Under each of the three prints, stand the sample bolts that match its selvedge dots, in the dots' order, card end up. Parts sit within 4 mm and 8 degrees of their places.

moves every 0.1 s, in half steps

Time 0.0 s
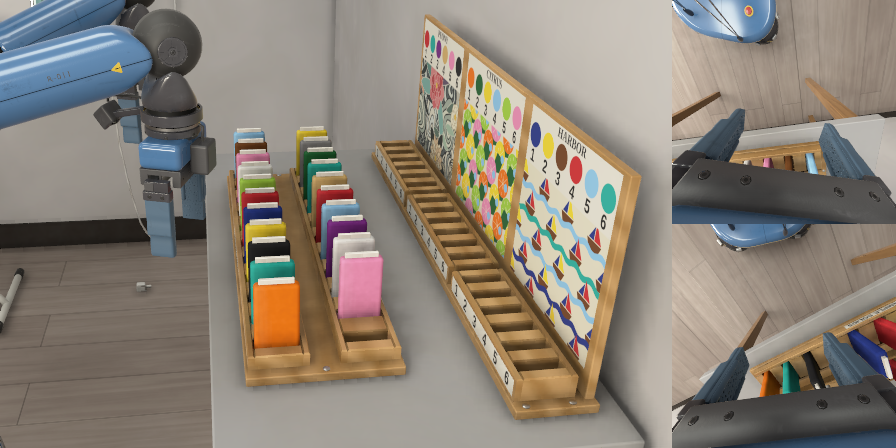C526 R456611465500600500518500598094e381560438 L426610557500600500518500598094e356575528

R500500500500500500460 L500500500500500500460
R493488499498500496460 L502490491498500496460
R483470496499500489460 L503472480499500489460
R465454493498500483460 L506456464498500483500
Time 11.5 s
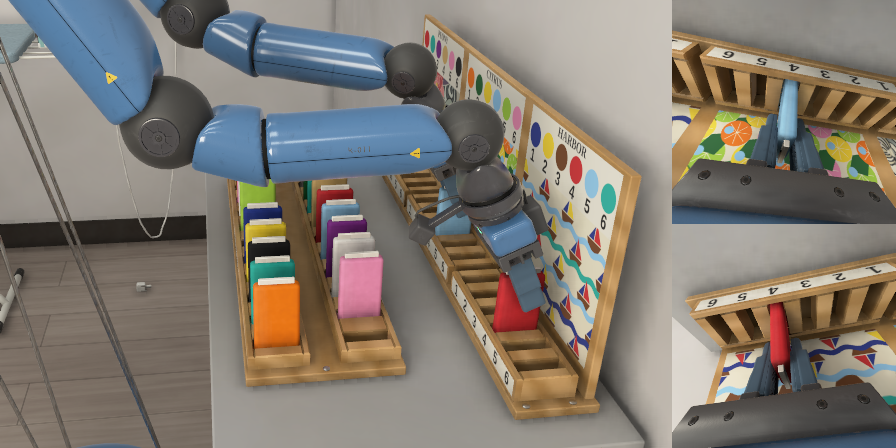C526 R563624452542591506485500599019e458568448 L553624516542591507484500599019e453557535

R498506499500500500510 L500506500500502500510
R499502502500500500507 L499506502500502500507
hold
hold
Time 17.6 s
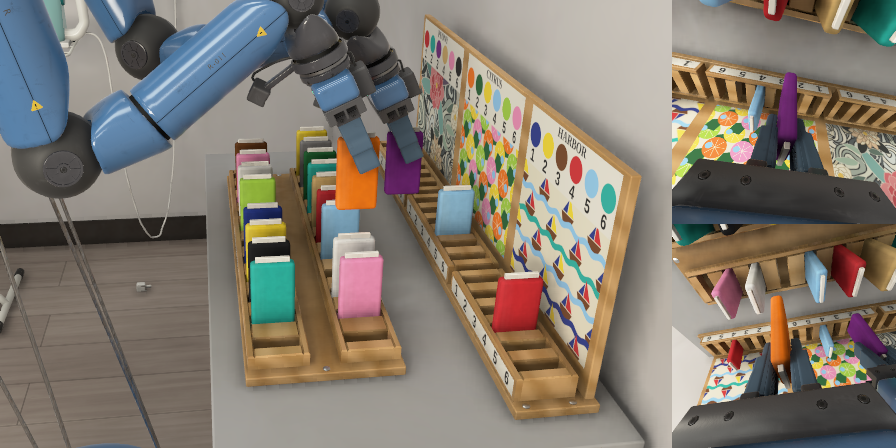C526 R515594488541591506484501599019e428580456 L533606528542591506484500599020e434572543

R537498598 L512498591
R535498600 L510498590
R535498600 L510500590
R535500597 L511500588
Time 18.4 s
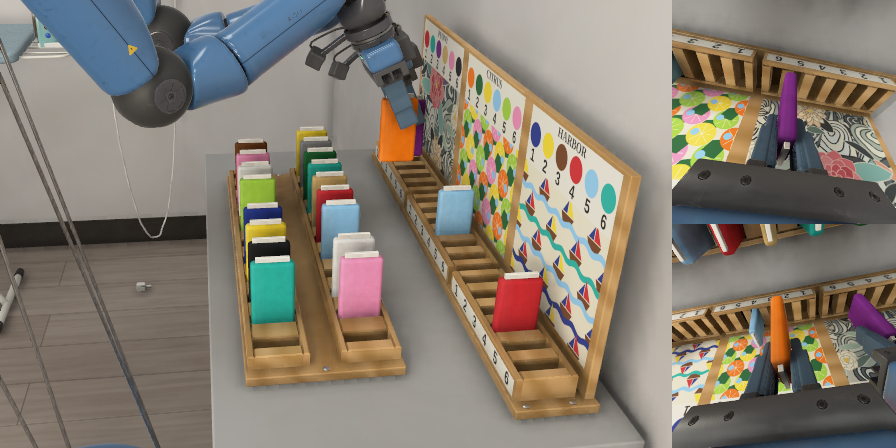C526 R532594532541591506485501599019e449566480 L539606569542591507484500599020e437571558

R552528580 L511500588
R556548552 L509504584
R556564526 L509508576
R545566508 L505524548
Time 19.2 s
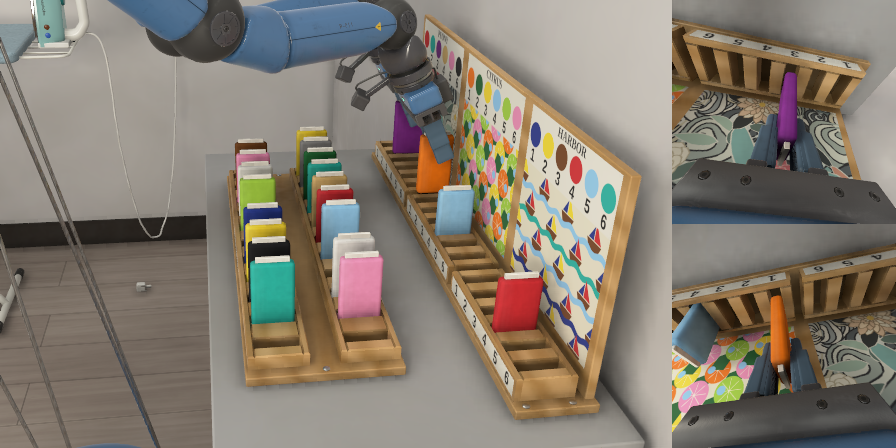C526 R548615546541591506484500599019e463551491 L541614590542591507484500599020e440568566

hold
hold
hold
hold
R501516498 L498514499
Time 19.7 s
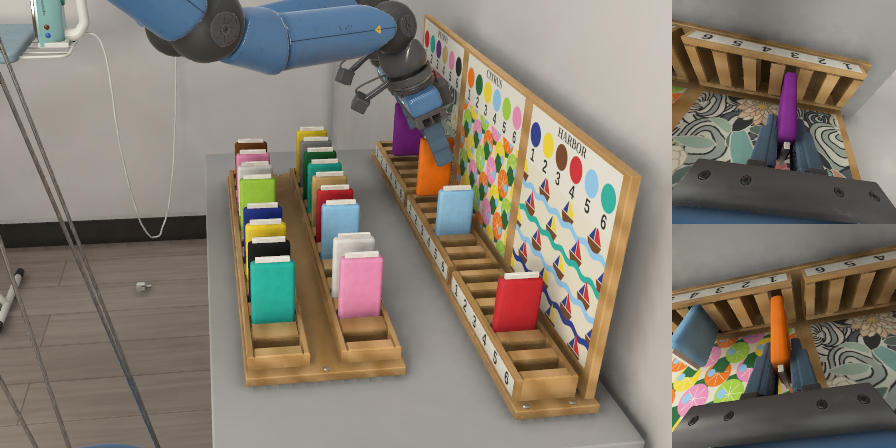C526 R548615545542591506484500599019e462551491 L541615590542591507484500599020e440568566

R501532498 L498530499
R500538500 L500540500500502500500
R500538500 L500540500
R500528500 L500528500
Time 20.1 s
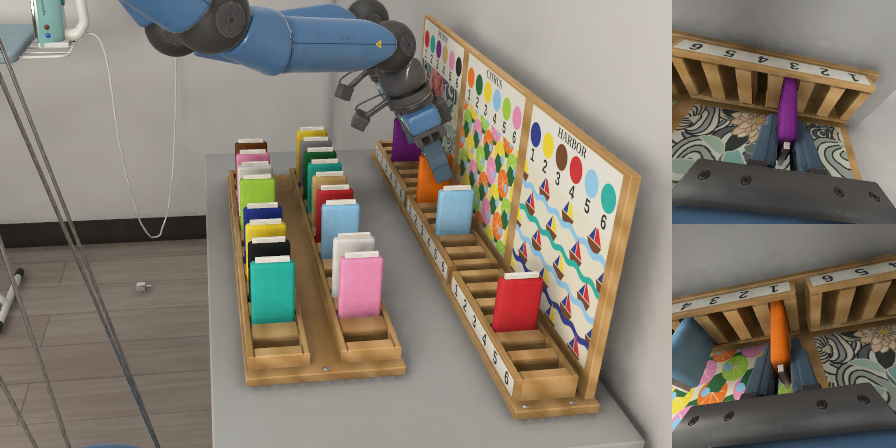C526 R548623545542591506484501599019e464548493 L541623590542591506485500599020e439568566

R500512500501500498510 L500512500500500500510
R497502500500500500507 L498502499500500500507
hold
hold
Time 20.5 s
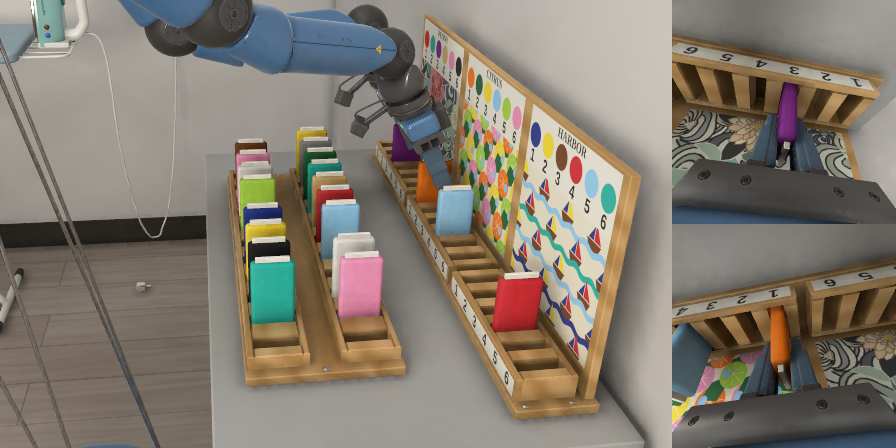C526 R548625545542591506484500599019e465547493 L541625590542591506485500599026e439568566

R500502500
hold
R498496499 L497496500
R485480496 L486480499
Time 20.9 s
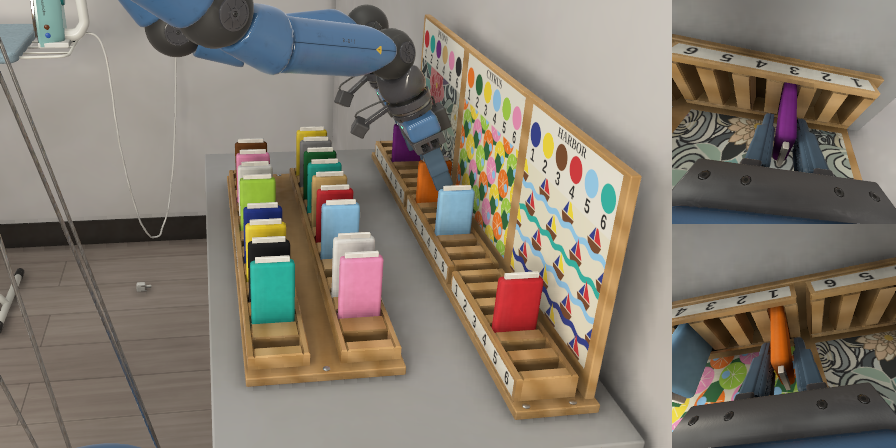C526 R548625545542591506484501599026e465547493 L541625590542591506485500599027e439569566

R471462495 L471464495
R455442495 L457448493
R443430491 L445436492
R434426483 L437430486
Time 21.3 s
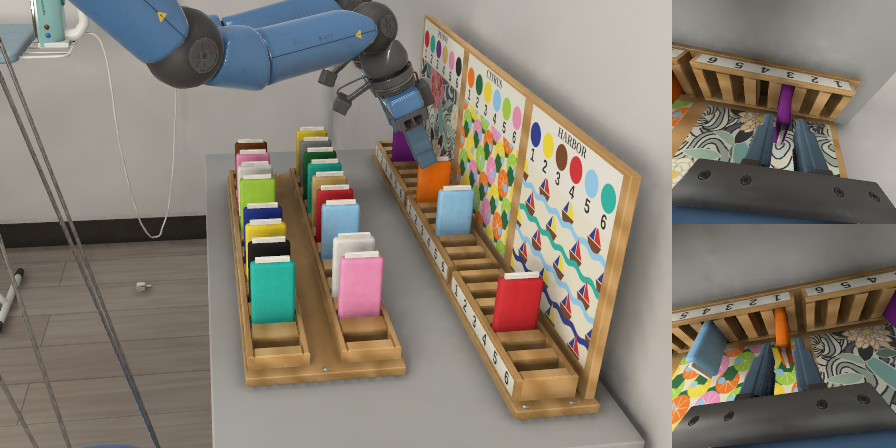C526 R539613544542591506484500599026e455560487 L532614589542591506485500599027e431573564

R429426477500502500506 L431432481500500500506
R424442460 L424446467
R421462445 L419464454
R421480432 L421482442
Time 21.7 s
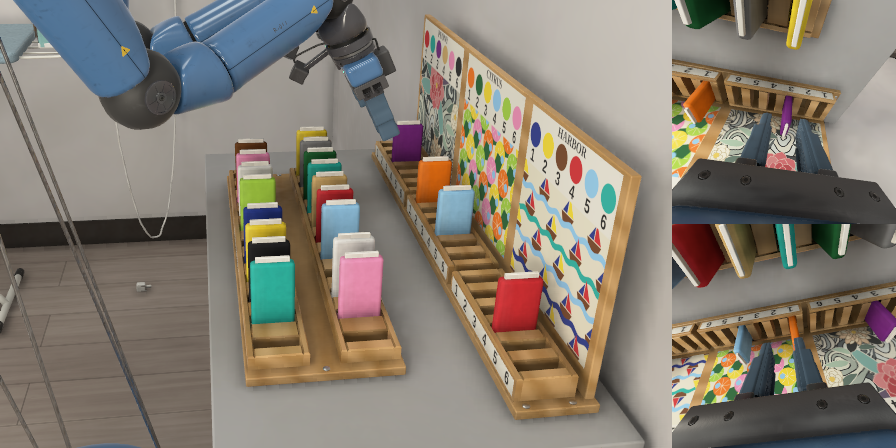C526 R522601535542591507485500599031e442570479 L516602582542590507485500599033e419578560

R422494425 L422494435
R423502420 L420500431
R423504420 L421504432
R424506422 L421508432
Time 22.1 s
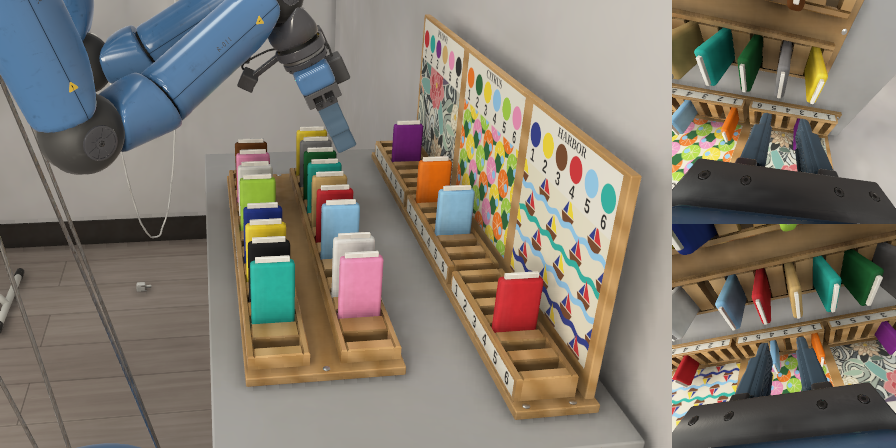C526 R505600518542591507485500599032e427579464 L498601567542590507485500599033e401582555

R425510425 L422510435
R428520430 L427516441
R433530439 L432524448
R445532454 L444528461
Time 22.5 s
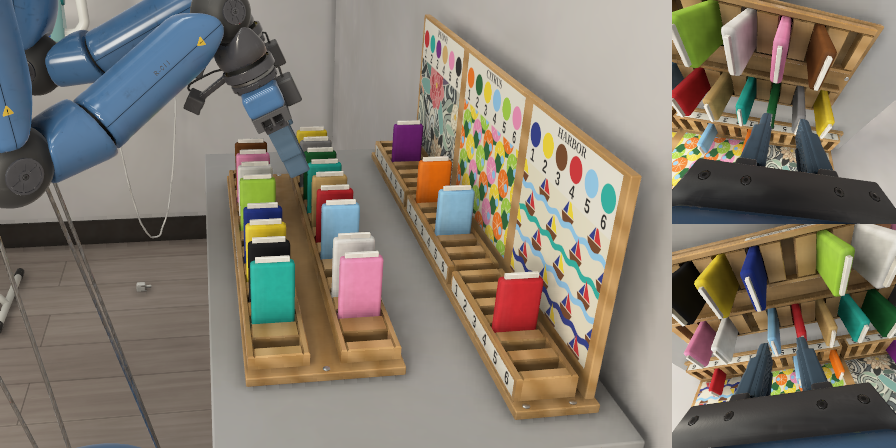C526 R489604503542591507485500599032e411582449 L482605554542590507485500599033e383582554

R459530468 L458526472
R473524479 L472520483
R484518488 L483514489
R494510495 L492508494
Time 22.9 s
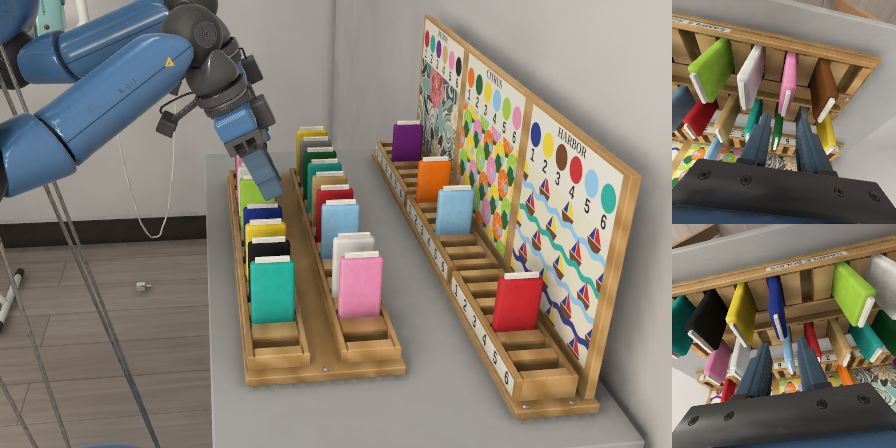C526 R482609497542591506485500599032e403582442 L474609549542591507485500599033e375581556

hold
hold
R500524500 L500524500
R498548499 L500550500
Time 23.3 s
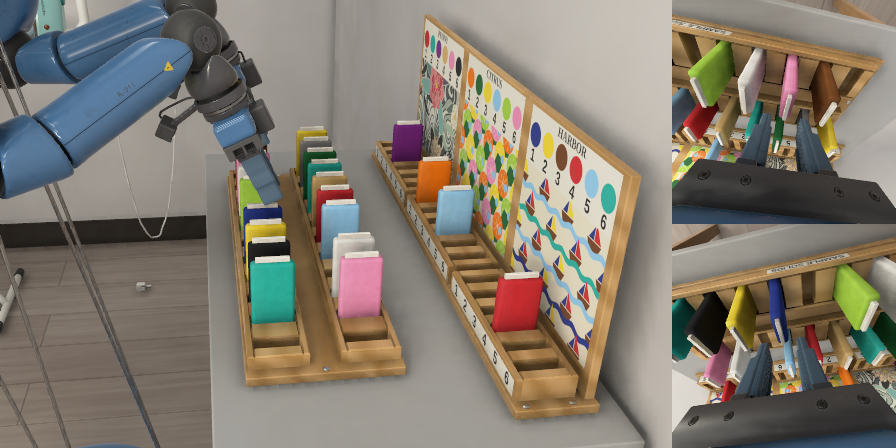C526 R482612497542591506485500599032e403582441 L474612549542591506485500599033e374581557

R498556499 L497558500
R500554500 L497554500
R500540500 L500540500
R500524500 L500524500
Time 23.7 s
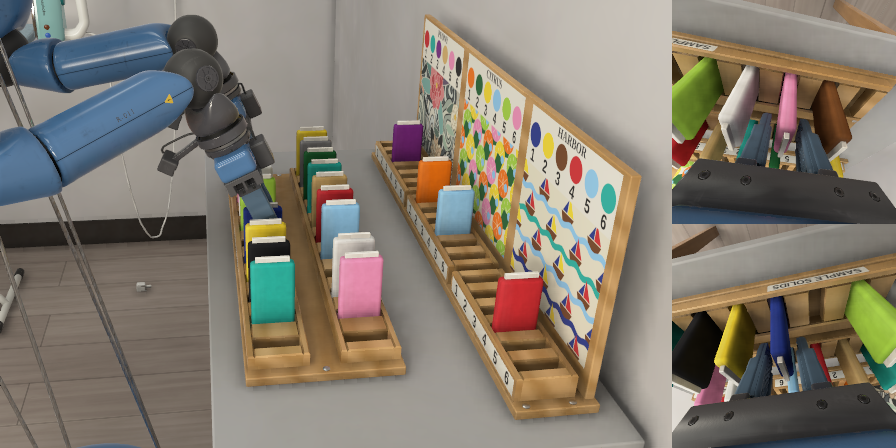C526 R482623497542591506485500599032e401582439 L474623549542591506485500599033e371580557

R500510500 L500512500
L500502500
hold
R500498500500498500467 L498498499500500500467
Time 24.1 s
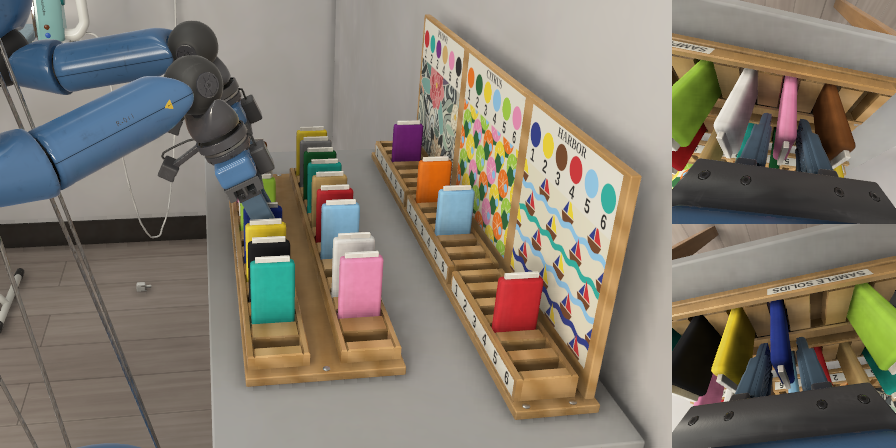C526 R482625497542591506485500599032e401582439 L474625549542591506485500599033e371580557

hold
R500500500 L500500500
hold
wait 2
R500498500 L500498500
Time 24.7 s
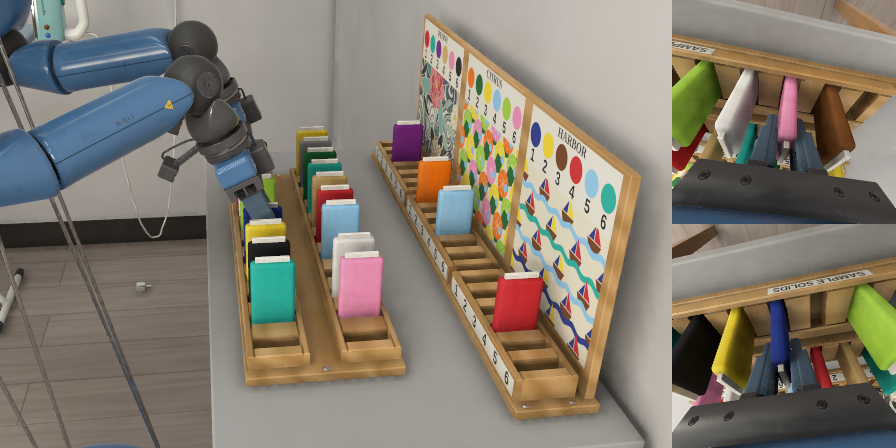C526 R482625497542591506484500599019e400582439 L474625549542591506485500599019e371580557

R500482500 L502482501
R500462500 L502462501
R504440501 L507442501
R509422502 L514426501
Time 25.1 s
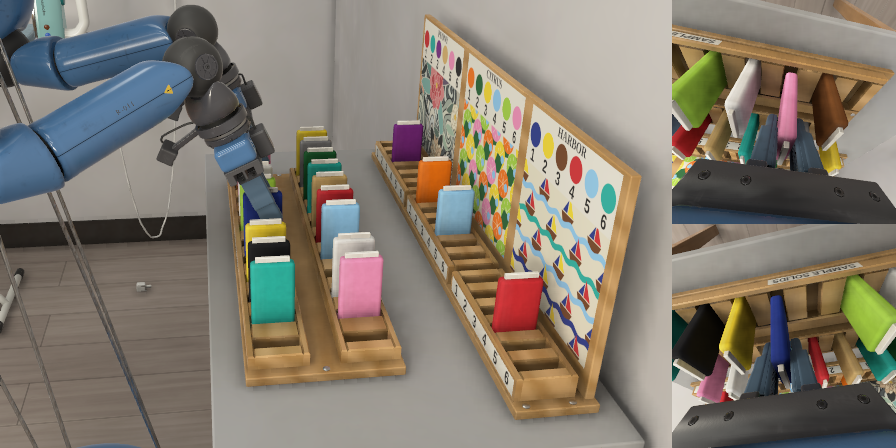C526 R483617497542591507484500599019e402582440 L475617549542591506485500599019e373580557

R517412501 L523416503
R528410500 L532414505
R549424490500502500500 L545418511
R572444481 L559428516
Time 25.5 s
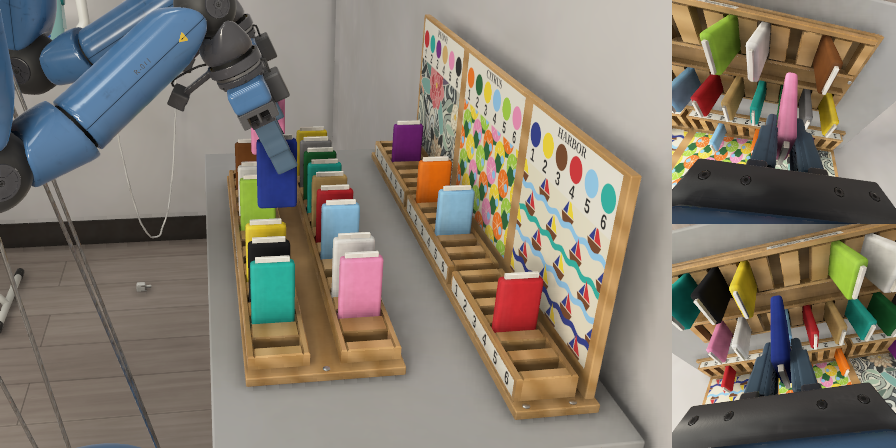C526 R489598496542591507485500599019e410583448 L482598550542591506485500599019e387582554

R585470471 L572450525
R591488466 L582470532
R593496464 L587486536
R591498463 L588494537
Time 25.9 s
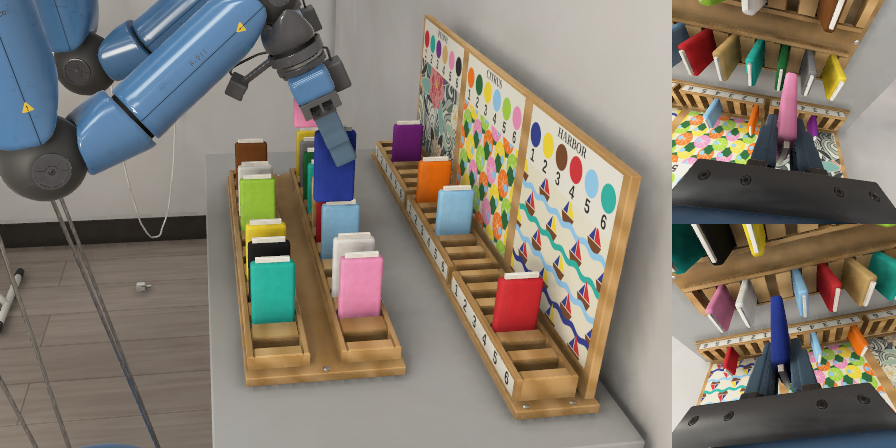C526 R509594489541591507485500599019e424581454 L500590557541591506485500599019e408581554

R590500464 L588498537
R591500466 L588502537
R592506468 L585512535
R594514472 L586524530
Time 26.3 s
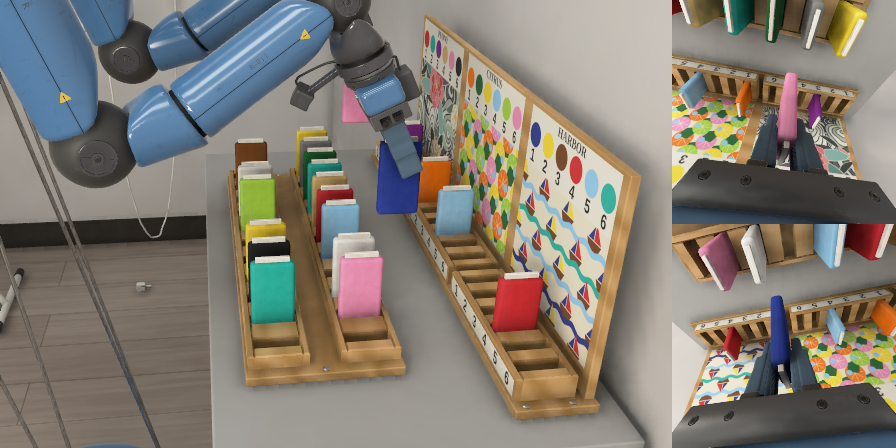C526 R530594482541591507485500599019e438577456 L519591565541591506485500599019e425576556

R591526483 L582540522
R587538493 L576550517
R577550503 L567558512
R565554508 L557562509
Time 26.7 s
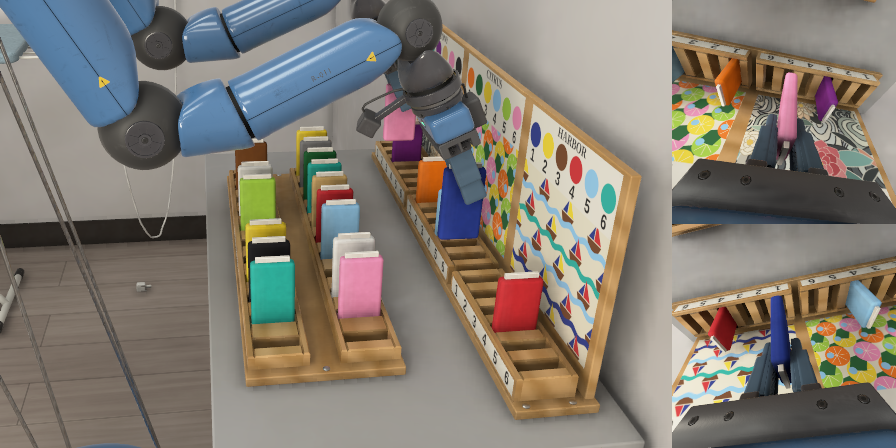C526 R549603479541591506485500599019e451572457 L537602570541591506485500599019e436571558

R549554509 L543558507
R534548509 L530550504
R518538507 L516538500
R505528504 L504528498
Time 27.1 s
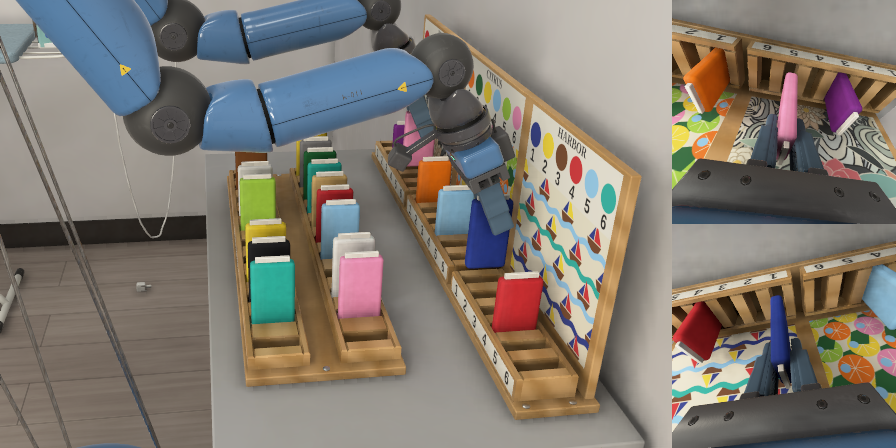C526 R558613481541591506485500599019e456569459 L544613571542591506485500599019e441569559

R499514502
hold
L498500499
hold
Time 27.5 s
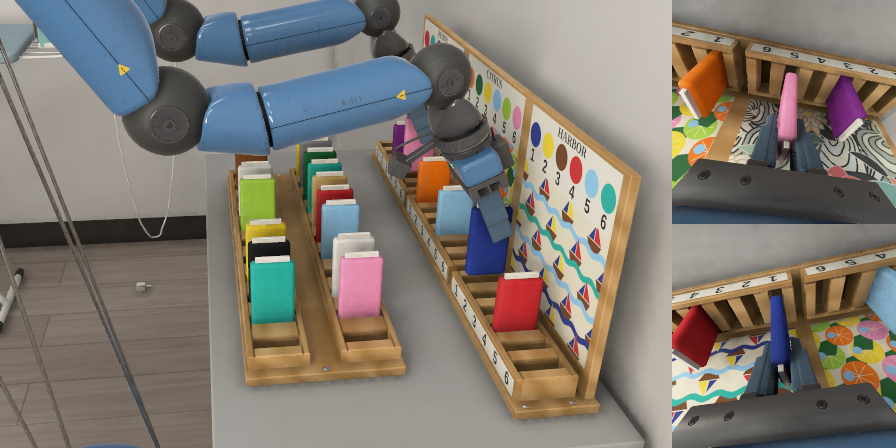C526 R558615481542591506485500599019e456569459 L544615571542591506485500599019e440569559

R500502500 L500504500
R500514500 L500516500
R500528500 L498528499
R499538502 L498538499
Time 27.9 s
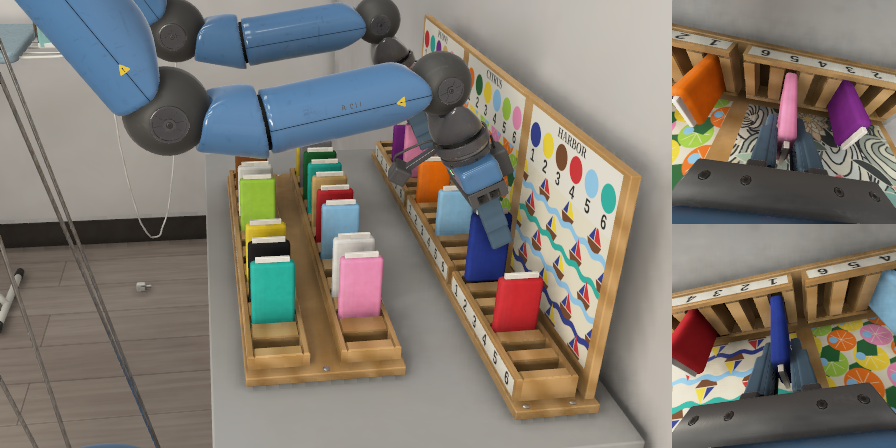C526 R558619481542591506485500599019e456569459 L544618571542591506485500599019e440569559

R499540502 L498540499
R498528499 L499528502
R498512499500500500510 L499512502500500500510
R500504500500500500507 L500504500500498500507
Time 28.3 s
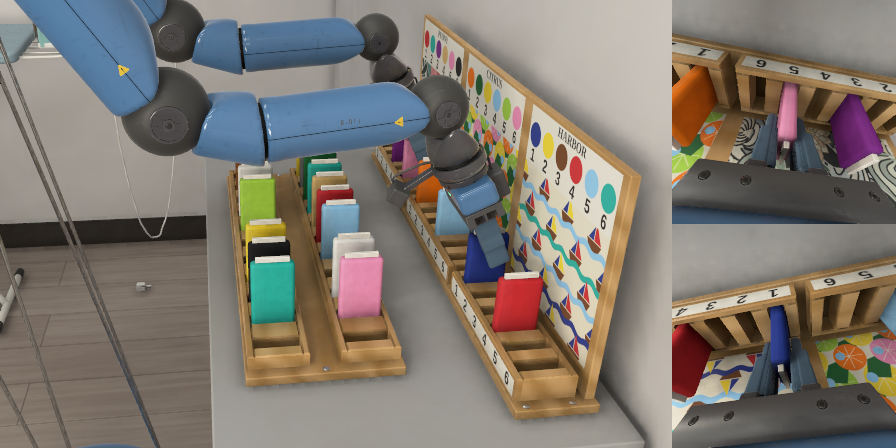C526 R558625481542591506485500599019e456569458 L544625571542591506485500599019e440569559

hold
hold
R497496500 L498496499
R483484496 L487482497
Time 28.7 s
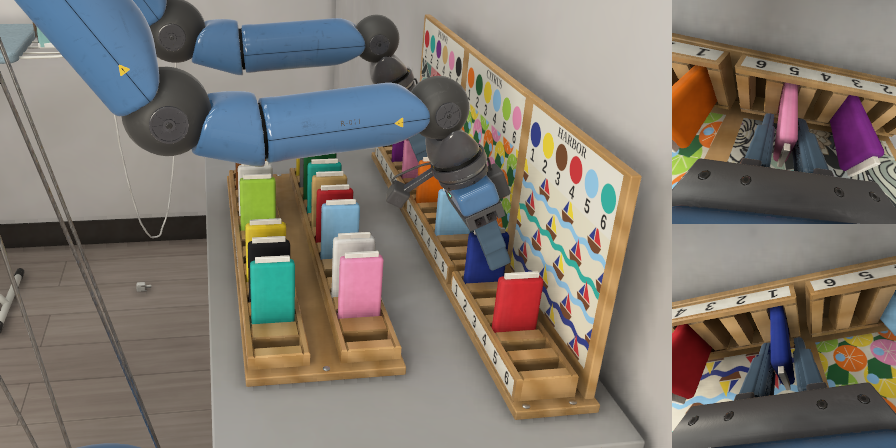C526 R558625481542591506485500599026e456569459 L544625571542591507484500599026e440569559

R465468495 L473464496
R447452493 L457446493
R433442490 L446432490
R422444492 L442428487
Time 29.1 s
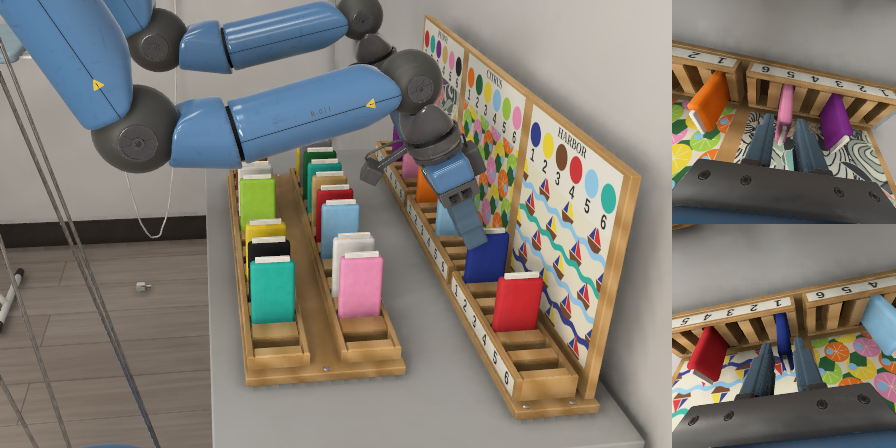C526 R547615479542591506485500599026e446574456 L536614569542590507484500599026e432573558

R413452497500500500506 L441430478499500502506
R406468502 L443442459
R401482505 L445458441
R398494509 L453478424
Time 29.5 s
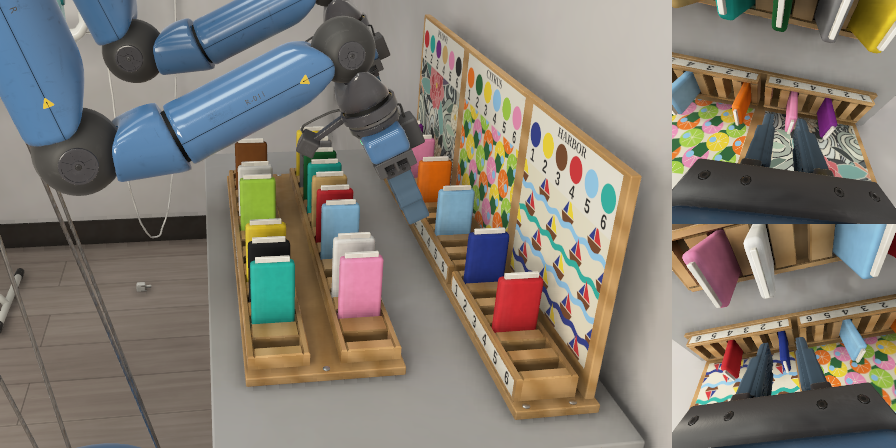C526 R527607480542590506485500599032e429580453 L523601561542591506484500599026e424577555

R397500510 L460492412
R398504513 L463504409
R399506511 L463514412
R404508511 L463522422
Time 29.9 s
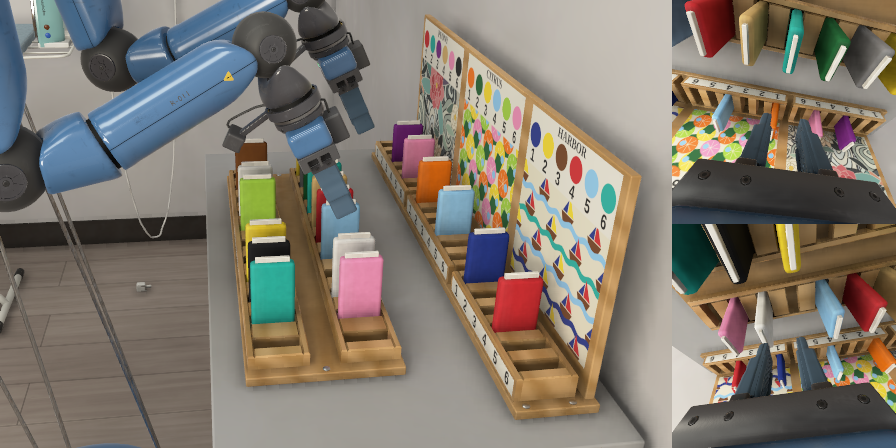C526 R504608482542590506485500599032e411582448 L514601541542591507484500599032e417579549

R413508510 L462530432
R428508507 L467532448500502500500
R446508503 L475528464
R462506503 L482522478
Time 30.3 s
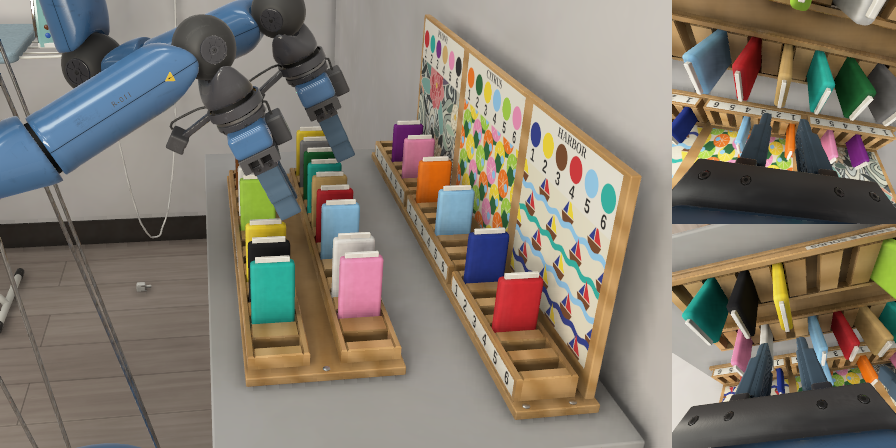C526 R488609483542590506485500599032e398582440 L507608529542591507485500599032e411580548

R476504501 L488514486
R489502501 L495508493
L498502499
hold
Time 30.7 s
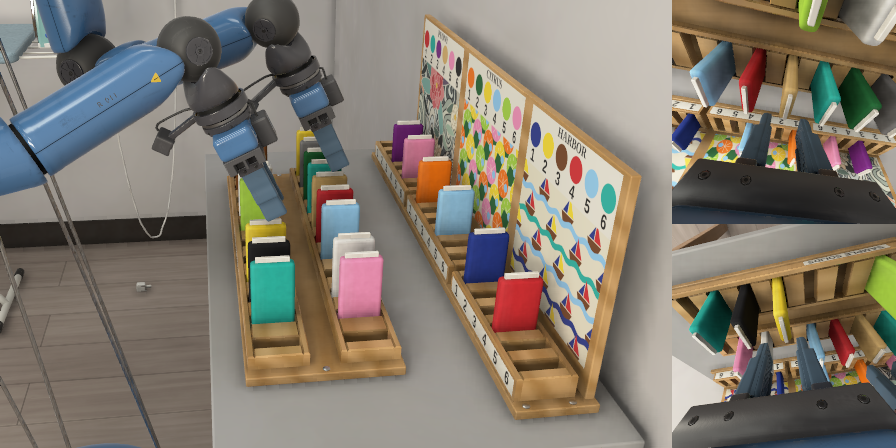C526 R484610483542590506485500599032e396581438 L505610527542591506485500599032e409581548

hold
L500524500
L500548500
L499556502
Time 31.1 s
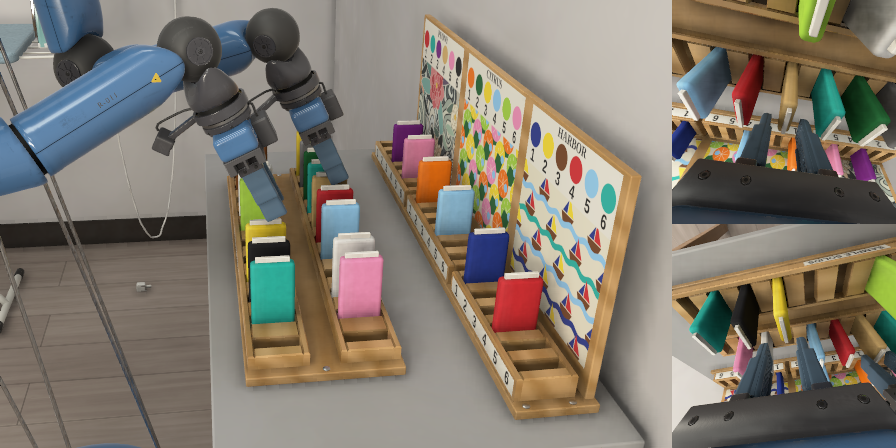C526 R484610483542591506485500599032e396581438 L505617527541591506485500599032e408581548

L500554500
L500542500
L498524499
L498510499
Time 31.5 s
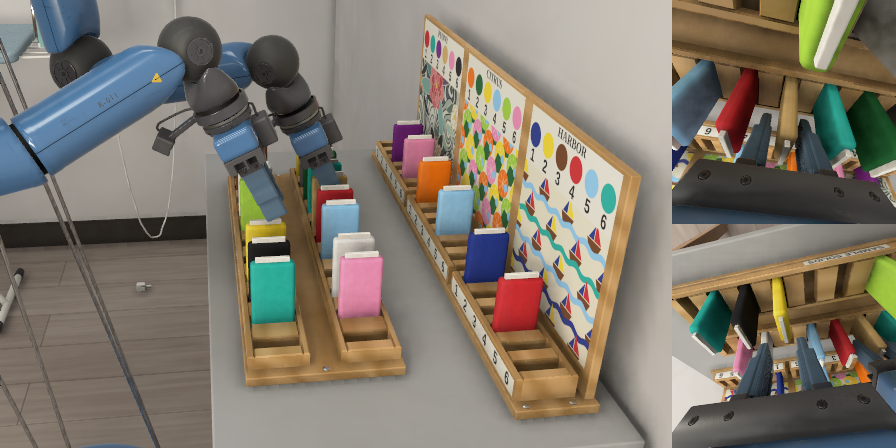C526 R484610483542591506485500599032e396581438 L505625527541591506485500599032e406581549

hold
hold
L499498502500500500467
hold
hold
